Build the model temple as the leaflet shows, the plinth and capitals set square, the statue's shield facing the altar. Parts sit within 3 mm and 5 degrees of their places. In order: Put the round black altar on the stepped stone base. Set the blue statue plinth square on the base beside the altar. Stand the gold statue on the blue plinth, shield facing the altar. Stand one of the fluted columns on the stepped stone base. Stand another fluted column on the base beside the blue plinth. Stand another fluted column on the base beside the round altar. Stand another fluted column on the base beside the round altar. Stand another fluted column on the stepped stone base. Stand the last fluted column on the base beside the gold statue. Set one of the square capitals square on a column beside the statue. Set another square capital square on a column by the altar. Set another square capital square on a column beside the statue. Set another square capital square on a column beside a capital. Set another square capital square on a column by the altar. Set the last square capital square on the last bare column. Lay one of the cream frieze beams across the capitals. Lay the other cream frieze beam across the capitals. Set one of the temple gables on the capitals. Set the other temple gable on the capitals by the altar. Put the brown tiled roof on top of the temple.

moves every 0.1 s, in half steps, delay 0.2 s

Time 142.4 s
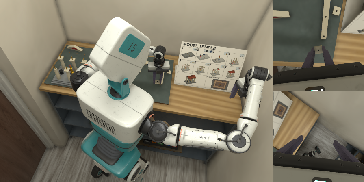C552 R640730404509600502525500403128e605694341 L541770483505600502600495502030e469713501

L388412512502504494500
L388426512502504494500
L387442511502504494500
L387466511501506496500
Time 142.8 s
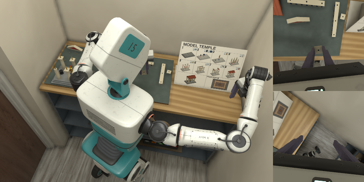C552 R640730404509600502525500403128e605694341 L518750485512599503599488498030e445706508

L388484512501506496500
L388494512499504497500
L387498511501504498500
L387502511501504498500
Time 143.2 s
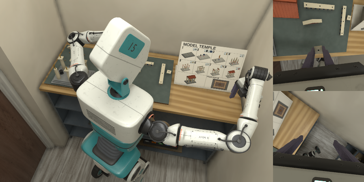C552 R640730404509600502525500403128e605694341 L493744488518598504598482495030e418705507

L387502511500504500500
L387500511499504502500
L387500511499504502500
L384502511501504503500
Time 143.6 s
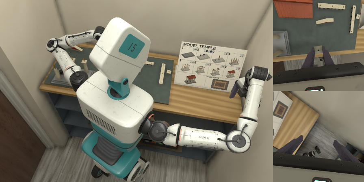C552 R640730404509600502525500403128e605694341 L469744490520598504598480492030e390708495

L384500511499504504500
L387500511498504506500e436504397
L387500511500504507500e452510406
L384500511500504507500e462506405
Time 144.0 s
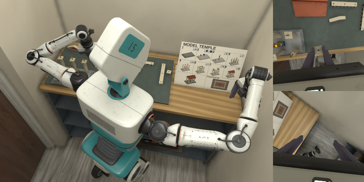C552 R640730404509600502525500403128e605694341 L444744493519598504598481489030e368708471

L384502511499504509500e471482403
L384502511499504509500e480464405
L384500511499504512500e488452410
L384500511499504512500e499442422
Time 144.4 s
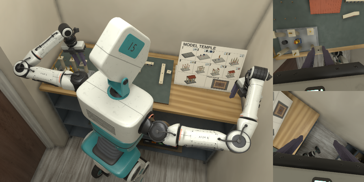C552 R640730404509600502525500403128e605694341 L419744495515599502598486485030e359708449

L383500513499504512500e504452440
L386498513499504512500e503474459
L388500512498504513500
L404506510499502512500
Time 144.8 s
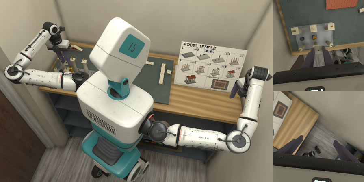C552 R640730404509600502525500403128e605694341 L394744498508600501598492482030e358698432

L425508508499502509500
L453510505498502506500
L476512503
L492510502501500503500
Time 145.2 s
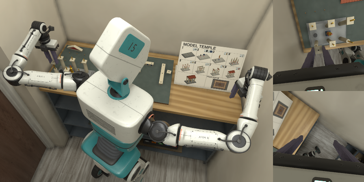C552 R640730404509600502525500403128e605694341 L375745499501600500598499480030e358696428

hold
hold
hold
L502502501
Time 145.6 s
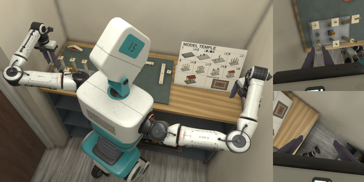C552 R640730404509600502525500403128e605694341 L373746500500600500598500480030e358696428

L502504501
L502506501
L502506501
L500508500
L500510500
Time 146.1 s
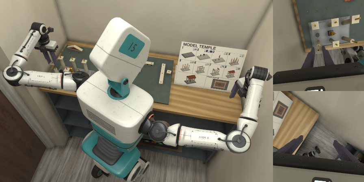C552 R640730404509600502525500403128e605694341 L373747500500600500598500480030e358696428

L500510500
L500510500
L500512500
L500512500
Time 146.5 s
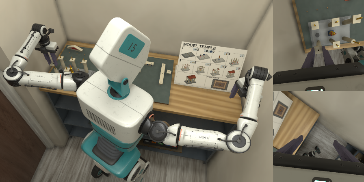C552 R640730404509600502525500403128e605694341 L373749500500600500598500480030e358697428

L500510500
L500510500
L500512500
L500512500
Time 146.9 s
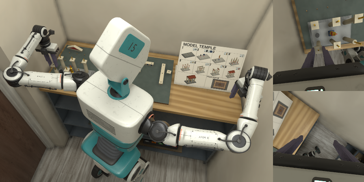C552 R640730404509600502525500403128e605694341 L373752500500600500598500480030e358697427

L500510500
L500510500
L500512500
L500512500
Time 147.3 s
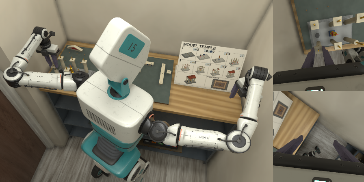C552 R640730404509600502525500403128e605694341 L373754500500600500598500480030e358697427

L500510500
L500510500
L500510500
L500510500
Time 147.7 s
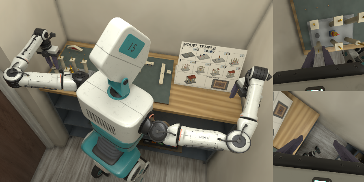C552 R640730404509600502525500403128e605694341 L373757500500600500598500480030e358698427

L500508500
L500504500
hold
hold
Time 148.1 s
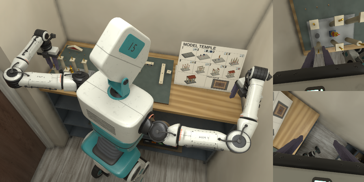C552 R640730404509600502525500403128e605694341 L373758500500600500598500480030e358698427

L500500500
hold
hold
hold
L500500500500500500511
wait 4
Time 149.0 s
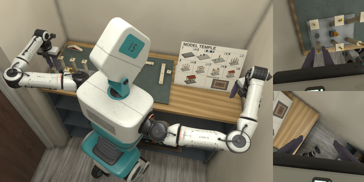C552 R640730404509600502525500403128e605694341 L373758500500600500598500480039e358698427

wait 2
L500496500
L503484499
L509464501500502500500
L524446504501506498500
L547438505503512499500
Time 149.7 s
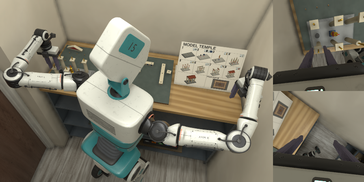C552 R640730404509600502525500403128e605694341 L374757500500600500598500480041e358698427

L571444509506518499500e504476522
L595464513506524499500e505474532
L611482514507528497500
L615494515506530494500
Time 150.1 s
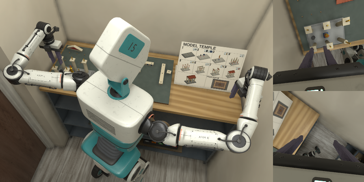C552 R640730404509600502525500403128e605694341 L383745501500600503596500472041e358694430

L615498515506530494500
L615500515506528494500
L616500513506528494508
L616502513506530494500
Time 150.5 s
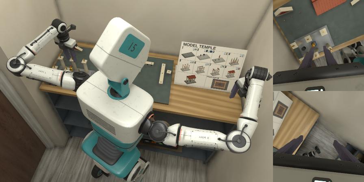C552 R640730404509600502525500403128e605694341 L408742504503600507587501452041e359693443

L615502515507530493500
L617500516506530492500
L616500513504528493500
L616500513504528493500e594582623
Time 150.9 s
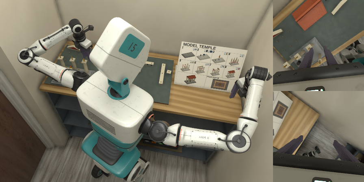C552 R640730404509600502525500403128e605694341 L433742507508599511575501434049e365700465

L618500514506530492500e604558601
L618500511506530492500e596524576
L618500511504530493500e579498558
L616498513503528492500e579486548
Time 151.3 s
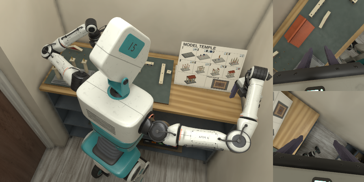C552 R640730404509600502525500403128e605694341 L458742510516598511558500419049e385715491

L616498513504528491500e577486539
L618500511504530491500
L616502510504530491500
L616504510504528491500
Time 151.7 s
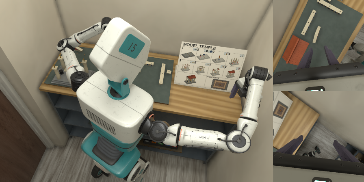C552 R640730404509600502525500403128e605694341 L484742512522597509539500408049e404714503

L616508513502528489500
L616522513502530489500
L616540510502530489500
L616560510501528491500
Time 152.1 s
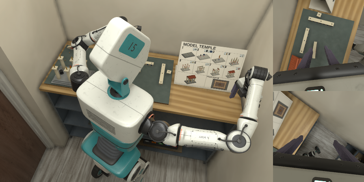C552 R640730404509600502525500403128e605694341 L509742514530595505518500402049e424715508

L616574513499528490500
L616584513501528488500
L615586512501528488500
L613586511499528490500
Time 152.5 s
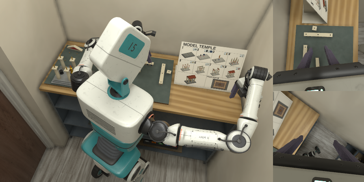C552 R640730404509600502525500403128e605694341 L535754516535594498496499400049e443720508

L604580510501526491500
L587564510501522491500
L565544510500516493500
L538526508501508496500
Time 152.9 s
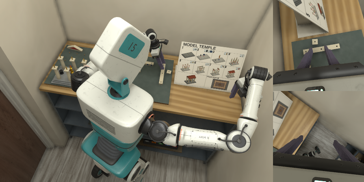C552 R640730404509600502525500403128e605694341 L559772518539591488474499403049e463726502

L517512507502502497500
hold
hold
L499502502
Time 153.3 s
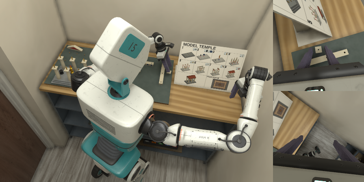C552 R640730404509600502525500403128e605694341 L569778519540590485466499406049e475725496

hold
L499504502
L501508503
L502518501
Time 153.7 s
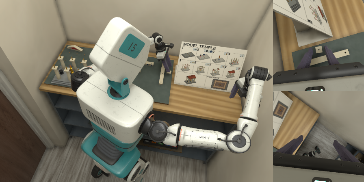C552 R640730404509600502525500403128e605694341 L569778519541590485466500406049e474726496

L501534498
L500540500
L500530500
L500516500500500500470
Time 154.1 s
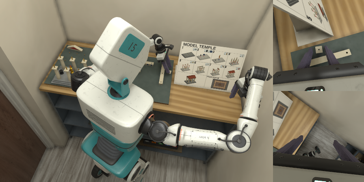C552 R640730404509600502525500403128e605694341 L569782519541590485466500406049e474728496

hold
hold
hold
hold
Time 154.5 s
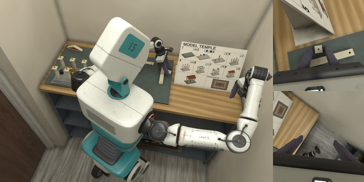C552 R640730404509600502525500403128e605694341 L569787519541590485466500406049e475730495

hold
hold
L500494500
L497482501
L491462499
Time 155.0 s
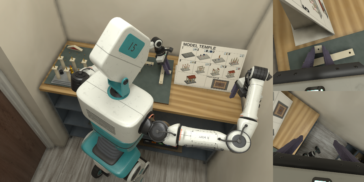C552 R640730404509600502525500403128e605694341 L569787519541590485467500406030e475730495

L476442496
L453422491500498500500
L427410487e420484540
L404406482497498501500e403478541
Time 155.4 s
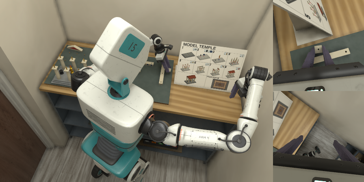C552 R640730404509600502525500403128e605694341 L567779519541590486467500406030e471728497

L392408478e401482533
L387410478497498501500e404478525
L386422479e410480517
L385440478e408488508
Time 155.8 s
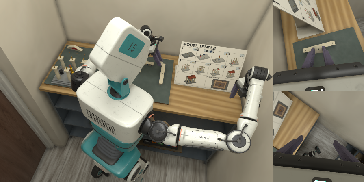C552 R640730404509600502525500403128e605694341 L548759515542590487469501405030e451724506

L386462477496498502500e403494500
L387482478
L386494479499498502500
L386500479499498502500
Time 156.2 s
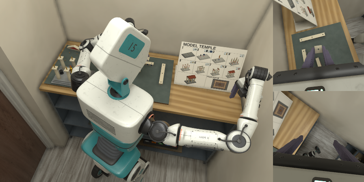C552 R640730404509600502525500403128e605694341 L523746511543590488471501404030e429722508

L387500478
L387500478496498502500
L385500478
L385500478497498501500
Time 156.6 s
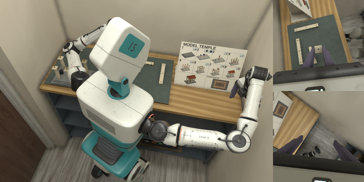C552 R640730404509600502525500403128e605694341 L498745507543590489473501404030e405721502

L386500479
L387500478499498502500
L387500478499498502500e406420374
L388500480500498500500e429426368
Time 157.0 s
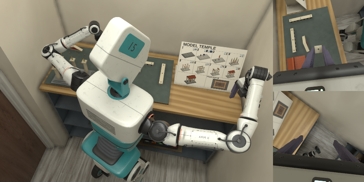C552 R640730404509600502525500403128e605694341 L473745502543590489475500403030e379713486

L388500480500496500500
L386500479
L386498479499498502500
L388500480499498502500
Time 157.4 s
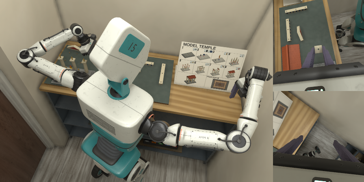C552 R640730404509600502525500403128e605694341 L449745497543590491477501403030e362697457

L395502480499498502500
L412500484499498502500
L433500489
L460502495
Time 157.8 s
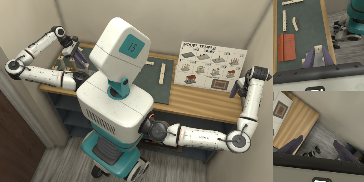C552 R640730404509600502525500403128e605694341 L425745493544589491479501402030e359693434

L481502499
hold
hold
hold
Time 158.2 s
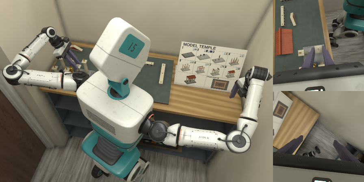C552 R640730404509600502525500403128e605694341 L415745491544590491480500402030e358694428

L500502500
L500504500500498500500
L500506500
L500508500
L500510500
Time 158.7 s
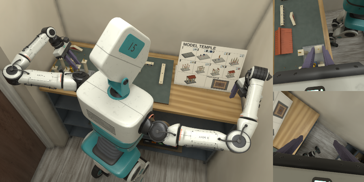C552 R640730404509600502525500403128e605694341 L415745491543590491480500402030e358694428

L499510502
L500510500
L500510500
L500510500
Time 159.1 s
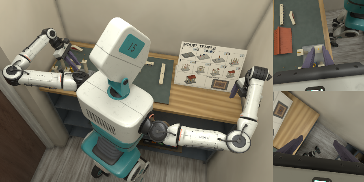C552 R640730404509600502525500403128e605694341 L415747491543590491480500402030e358694428

L500510500
L500512500
L500512500
L500510500
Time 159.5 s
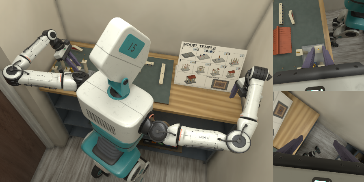C552 R640730404509600502525500403128e605694341 L415750491543590491480500402030e358694427

L500510500
L500512500
L500512500
L500510500
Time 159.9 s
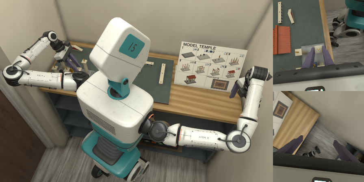C552 R640730404509600502525500403128e605694341 L415752491543590491481500402030e358695427

L500510500
L500512500
L500512500
L500510500
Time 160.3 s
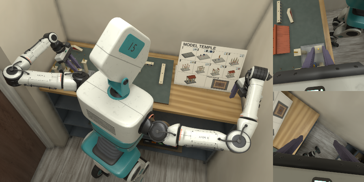C552 R640730404509600502525500403128e605694341 L415755491543590491480500402030e358695427

L500510500
L500508500
L500504500
hold
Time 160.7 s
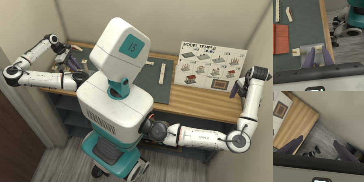C552 R640730404509600502525500403128e605694341 L415757491543590491480500402030e358695427

hold
L500500500
hold
hold
hold
L500500500500500500511
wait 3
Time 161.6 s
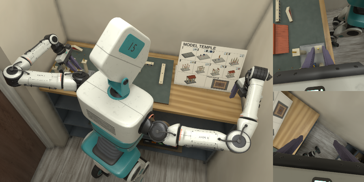C552 R640730404509600502525500403128e605694341 L415757491543590491480500402030e358695427

hold
L500494500
L502484501
L508466506
L521454512
